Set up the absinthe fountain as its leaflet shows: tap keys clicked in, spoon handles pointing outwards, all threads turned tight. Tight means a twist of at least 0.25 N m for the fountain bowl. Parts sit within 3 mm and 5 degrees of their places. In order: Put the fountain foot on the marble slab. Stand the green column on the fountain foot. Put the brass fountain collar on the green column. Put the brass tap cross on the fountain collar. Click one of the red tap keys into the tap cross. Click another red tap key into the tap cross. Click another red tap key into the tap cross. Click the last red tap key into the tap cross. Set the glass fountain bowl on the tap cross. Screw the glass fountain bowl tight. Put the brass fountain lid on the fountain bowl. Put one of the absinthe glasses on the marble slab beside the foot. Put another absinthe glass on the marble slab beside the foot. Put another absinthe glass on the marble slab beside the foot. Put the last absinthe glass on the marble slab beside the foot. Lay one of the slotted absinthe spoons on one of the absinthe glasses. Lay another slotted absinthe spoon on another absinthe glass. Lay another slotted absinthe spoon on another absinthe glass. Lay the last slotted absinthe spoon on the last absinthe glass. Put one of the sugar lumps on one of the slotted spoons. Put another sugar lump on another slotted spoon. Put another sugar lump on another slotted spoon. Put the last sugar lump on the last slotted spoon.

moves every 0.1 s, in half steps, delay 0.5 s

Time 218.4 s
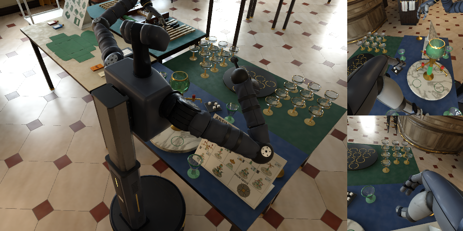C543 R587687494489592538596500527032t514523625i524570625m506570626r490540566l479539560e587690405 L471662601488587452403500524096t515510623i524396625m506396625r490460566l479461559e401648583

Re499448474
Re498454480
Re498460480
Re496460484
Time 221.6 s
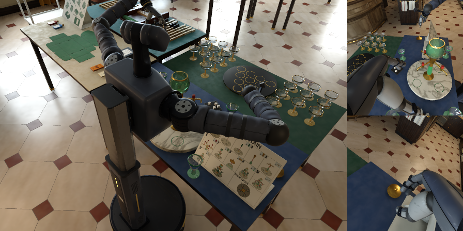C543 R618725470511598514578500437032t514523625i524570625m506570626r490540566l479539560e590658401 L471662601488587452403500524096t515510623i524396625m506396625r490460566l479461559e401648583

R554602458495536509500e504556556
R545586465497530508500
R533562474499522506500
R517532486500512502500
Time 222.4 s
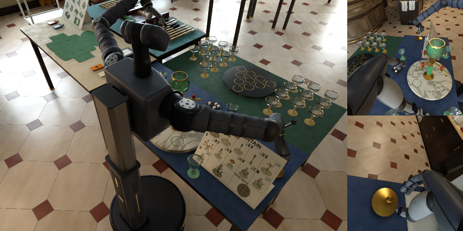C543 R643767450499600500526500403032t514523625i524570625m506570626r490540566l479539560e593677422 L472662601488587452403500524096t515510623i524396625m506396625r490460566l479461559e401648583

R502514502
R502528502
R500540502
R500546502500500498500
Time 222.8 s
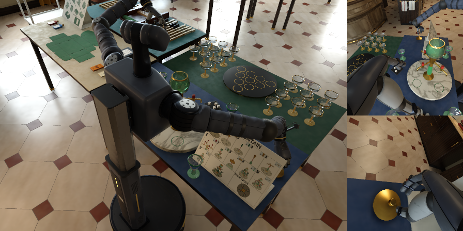C543 R643769450500600500524500403032t514523625i524570625m506570626r490540566l479539560e593678423 L471662601488587452403500524096t515510623i524396625m506396625r490460566l479461559e401648583

R500540500
R500528500t501505500i500497501m500495500
R500516500t501506500i500496501
Rt500506500i500495500m500494500
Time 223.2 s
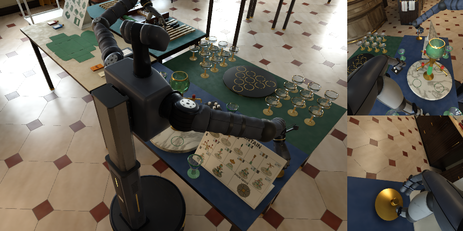C543 R644773450500600500524500403032t514523625i524570625m506570626r490540566l479539560e592680424 L471662601488587452403500524096t515510623i524396625m506396625r490460566l479461559e401648583

R500502500t500505500i500493500m500494500
Rt500505500i500493500m500494500
Rt500505500i500494500m500494500
Rt500500499i500495500m500494500
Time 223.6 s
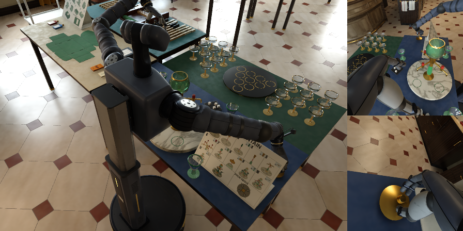C543 R644780450500600500524500403028t515526625i524569626m506568626r490540566l479539560e591686428 L471662601488587452403500524096t515510623i524396625m506396625r490460566l479461559e401648583

Rt500502499i499496499m500499499
Rt501508498i499495498m500497498r500500499l500500499
Rt501515496i499494497m500497497r500500497l500500497
Rt502518494i499493497m500494497l501500497
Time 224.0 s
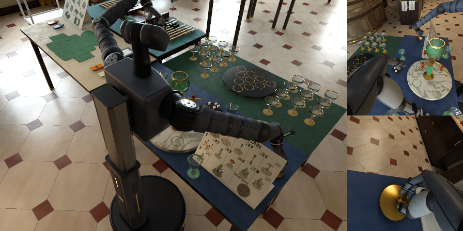C543 R644781450500600500524500403015t515531625i524562626m506561626r490540566l479539560e591687429 L471662601488587452403500524096t515510623i524396625m506396625r490460566l479461559e401648583

Rt502516495i498492497r500500497
R500496500r500500497l501501497
R500490500
R500482500r500500497l500500498
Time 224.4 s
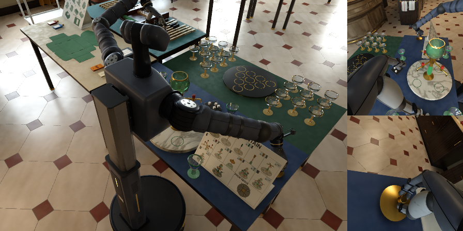C543 R644781450500600500524500403013t515531625i524560626m506559625r490540565l479539559e591687429 L471662601488587452403500524096t515510623i524396625m506396625r490460566l479461559e401648583

R500470500i499491497r500500497l500500498e507474489
R500458498
R500460498
R500470498r499501498l500501498
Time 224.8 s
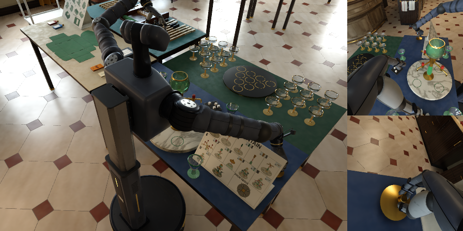C543 R644781450500600500524500403011t515533624i524560626m507559625r491540561l479540555e591686428 L471662601488587452403500524096t515510623i524396625m506396625r490460566l479461559e401648583

R500484500
hold
Rr500502499l500501499
hold
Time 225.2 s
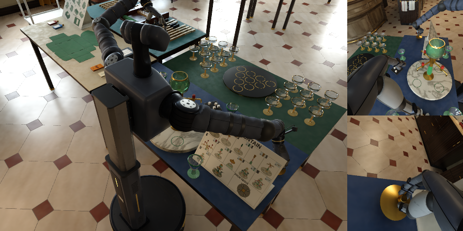C543 R644773450501600500524500403011t515533624i525560626m507559625r491540558l479540553e592681425 L471662601488587452403500524096t515510623i524396625m506396625r490460566l479461559e401648583

R496496502
R483480512500492500500
R466458524500482500500
R450436536500472500500
R435420547500464500500
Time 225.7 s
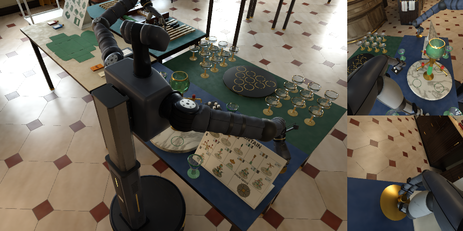C543 R644771450500600500524500403011t515533624i525560626m507559625r490541557l478541551e593680424 L471662601488587452403500524096t515510623i524396625m506396625r490460566l479461559e401648583

R429414552500462500500e501452472
R429414554500462500500e500454480
R429414554500460500500e501458488
R429416552498460502500e499462494 Le502502500
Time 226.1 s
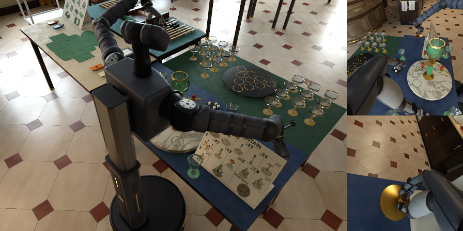C543 R639765454500600500533500406011t515533624i525560626m507559625r490542556l478542551e593674419 L472662601488587452403500524096t515510623i524396625m506396625r490460566l479461559e401648583

R429414548498458502500e499464494
R427412546500454500500e498462498
R424414544500450500500
R424414542498448502500
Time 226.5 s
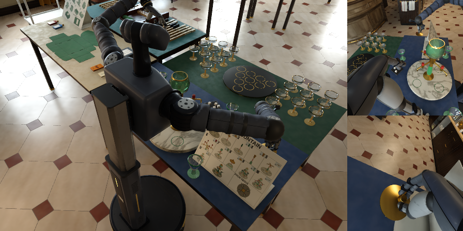C543 R624746465501600500559500419011t515533624i525560626m507559625r490542556l478542551e593664414 L471662601488587452403500524096t515510623i524396625m506396625r490460566l479461559e400647583

R424412540500446502500
R424414538500446500500t503515495r500501500e494458505
R422416541500446500500e495456511
R422416543500444502500e493456513
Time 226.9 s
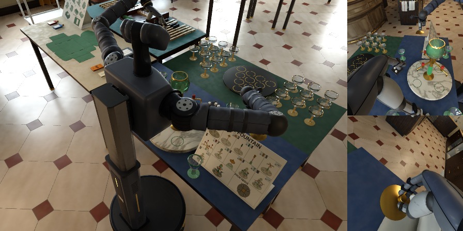C543 R610730474501600500579499439011t515533624i525560626m507559625r490542556l478542551e593658413 L472662601488587452403500524096t515510623i524396625m506396625r490460566l479461559e400647582

R418422543500444502500e492456519
R414428545500442500500e491456527
R413434550500442500500e492460535
R409438554500442502500e490460541
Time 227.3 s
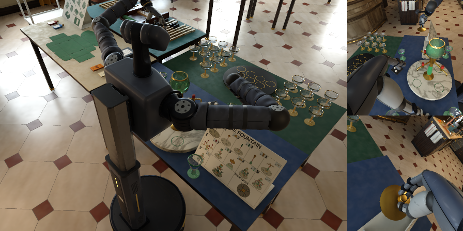C543 R592709484502600500598498480011t515533624i525560626m507559625r490543556l478542551e592648414 L471662601488587452403500524096t515510623i524396625m506396625r490460566l479461559e401647582

R407442554500440502500e488460541
R405444554500440502500
R403450555502440502500
R402456557502440502500
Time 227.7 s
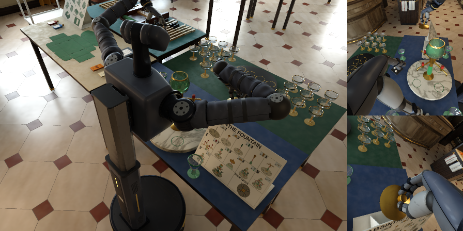C543 R576694493502600501599498517011t516533624i525560626m507559625r490543556l478542551e591640418 L471662601488587452403500524096t515510623i524396625m506396625r490460566l479461559e401647582

R400466557500440502500
R396474558500440502500e481482566
R391482556502440502500e479488571
R391486556502440502500e478496575
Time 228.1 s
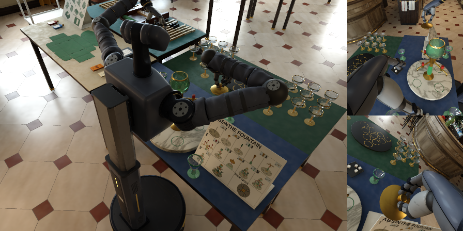C543 R556682504501600501582499558011t516533624i525560626m507559625r490543556l478542551e588632428 L471662601488587452403500524096t515510623i524396625m506396625r490460566l479461559e401647582

R399490553502444504500e478504575
R410496546500450504500e479510569
R441514531500468502500
R473528515502486502500
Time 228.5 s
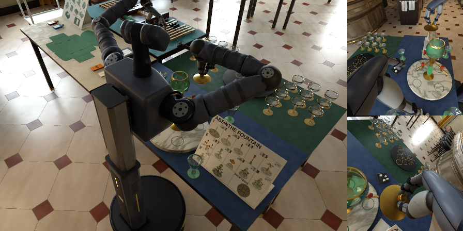C543 R534674516501600501548499588011t516533624i525560626m507559625r490543556l478542551e584627442 L471662601488587452403500524096t515510623i524396625m506396625r490460566l479461559e401648582

R494520505502496504500
R502508500
R502500500
R500500500500500500500
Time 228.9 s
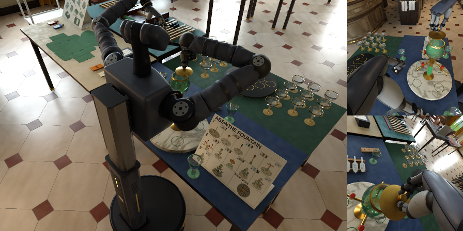C543 R512672527500600501508499600011t516533624i525560626m507559625r490543556l478542551e579626458 L471662601488587452403500524096t515510623i524396625m506396625r490460566l479461559e400647582

hold
R500506500
R504512500502500498500
R504514500
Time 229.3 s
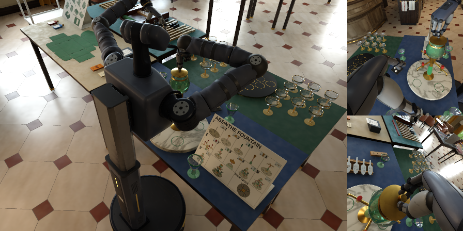C543 R509676529499600502502498600011t516533624i525560626m507559625r490543556l478542551e579629461 L471662601488587452403500524096t515510623i524396625m506396625r490460566l479461559e400647582

R502512500
R498512498
R498512498t502511497i498493498m499496499
R500508500t501504499i499498499m500498499
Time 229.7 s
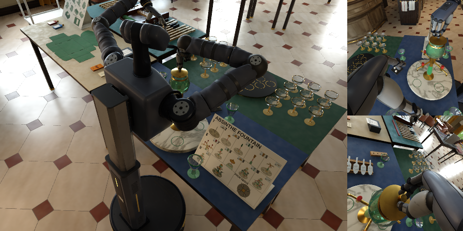C543 R509677529499600502502498600011t516533624i525560626m507559625r490543556l478542551e579630461 L471662601488587452403500524096t515510623i524396625m506396625r490460566l479461559e400647582

R502504500t500499500i500501500m500501500
R500502500t500498500i500502500m501502500
Rt500497500i500503500m500504500
Rt500496500i500504500m500504500
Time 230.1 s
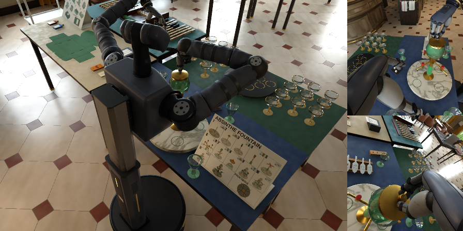C543 R509679529500600503501497600011t516533624i525560626m507559625r490543556l478542551e579631462 L471662601488587452403500524096t515510623i524396625m506396625r490460566l479461559e400647582

R500496500t500494500i500506500m500507500r500498503l500499504
R500476498t500496500i499505500r500497504l500499503
R502456498r500499505l501498505
R502448498i499501500r500499503l500500503
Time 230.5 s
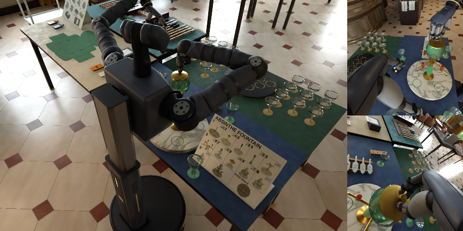C543 R509681529500600503501497600015t516531624i525562626m507560625r490543556l478542551e580631462 L471662601488587452403500524096t515510623i524396625m506396625r490460566l479461559e400647582

R500450498t499500500l500500503
R500468498r500500502l500500503
Rr500500502l500500502
Rr500500502
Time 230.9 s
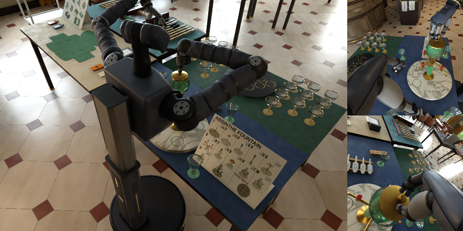C543 R509677529500600503501497600027t516526624i524568626m507568625r490541559l478540554e579629461 L471662601488587452403500524096t515510623i524396625m506396625r490460566l479461559e400647582

Rr500500502l501500501
R504500498r500500502 L500504502t500493501i500504500m500505500
R523498485498498504500e519510470 L499526512496490500500m500506500
R549494469499496510500l500499501e539526435 L501556526492480503500i500504500m500506500
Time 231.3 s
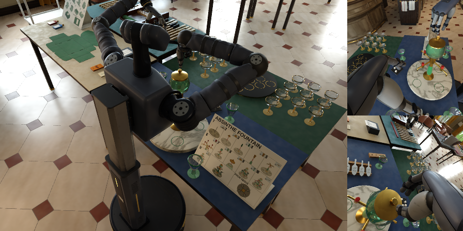C543 R509669528500600503501497600028t515525624i524569626m507568625r490540562l478540557e578627460 L471662601488587452403500524096t515510623i524396625m506396625r490460566l479461559e400647582

R577492451500494514500e556548401 L500586540490470501500t500496501i500501500m500502500
R598492439498492518500e557566377 L501608550488462501500t500491501i499504501m500504500r500500499l500500499
R606492434498492520500e544572369 L500618554486458500500t499500500i500502500m500502500r500500501l500500501
R604490435498492520500e528570370 L498618555486458500500
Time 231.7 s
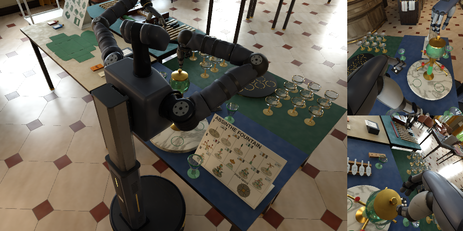C543 R511669527499600502501498600028t515525624i524569626m507568625r490540565l479540559e580627457 L471664602489586450402500522090t516505624i524400625m506400625r490460566l479461559e400648582

R602490437498492518500e511560382 L496620555488458497500r500500501l500500501
R602490439496492519500 L496622555487458495500t500502500
R602490439496492519500 L498622553487460495500
R604492437496492519500 L499622550489462495500
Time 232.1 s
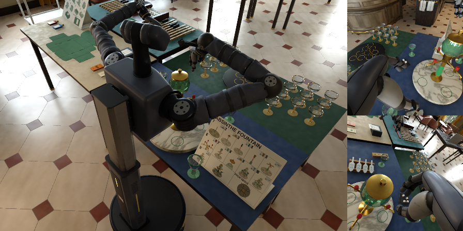C543 R527668517488599502497498600028t515525624i524569626m507568625r490540566l479539560e589636440 L472682610500582442400500500080t515499625i524403626m506404625r490460565l479461559e397653582

R604492437496492519500 L499622546491462495500e519552508
R602492437496492519500 L499622544491464495500e523568508
R591492444496492517500 L498612538491470495500e526574503
R581492451496492515500 L500598534493474495500e526578497
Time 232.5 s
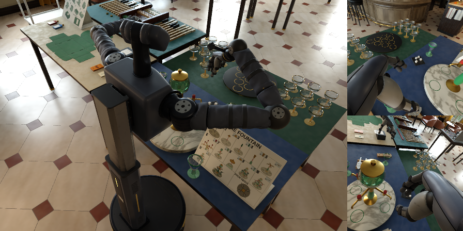C543 R549665503474596499492498600028t515525624i524569626m507568625r490540566l479539560e592650414 L472708622520575437405500469084t515503624i524403625m506404625r490460567l478461560e396659582

R574494456495492513500 L499590530495476494500e525576493
R566496461495494513500 L499582526495478494500e531570493
R549496471497496508500 L500560518498482496500e526554495
R525498485496498504500 L501530508498490498500
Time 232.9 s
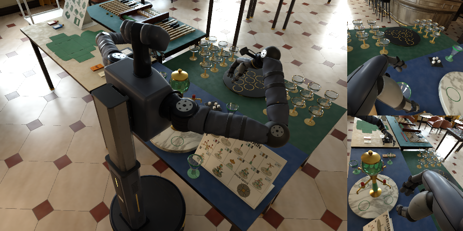C543 R572663488459591495486498599028t515525624i524569626m507568625r490540566l479539560e589658397 L472736633540568439417499444084t515503625i524403625m506404625r490460567l478461560e403674584

L500508502
hold
hold
R500500500 L507512493
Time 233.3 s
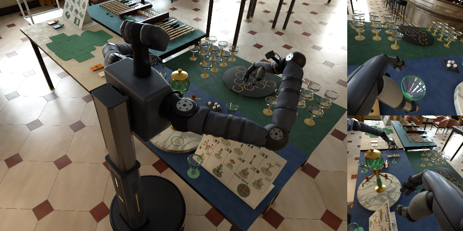C543 R585662480452587492482499598028t515525624i524569626m507568625r490540566l479539560e588659396 L472752638551564443426500433084t515503625i524403625m506404625r490460567l478461560e408686583

L517528486502500500500
L524540479e505532489
L526546477e506538485
L522540478e504534485
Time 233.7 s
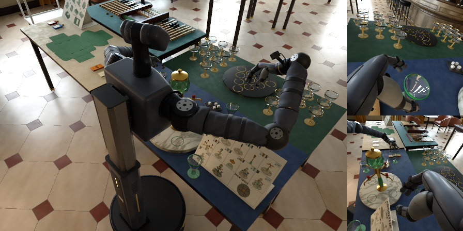C543 R587662479451586491481500598028t515525624i524569626m507568625r490540566l479539560e589658397 L473754639553564444428500431084t515503625i524403625m506404625r490460567l478461560e410690583

L516528484t500497500i500504500m500505500e503524490
L507516491t500489500i500512500m500512500e501516492
L504506496i500512500m500512500e499510494
L502502498t500490500i500512500m500512500
